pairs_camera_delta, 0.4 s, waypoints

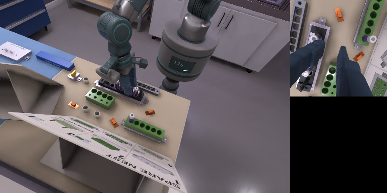R -66 -22 620, 8 67 74, -35 71 -61, 29. Base. Camera 605, 14 -60 -79

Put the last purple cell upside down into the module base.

position x=+22 y=+32 z=-35 rotation rx=+9.5 ry=-18.4 rz=+15.7 | base forward=+0 left=+0 turn_left=+0.0
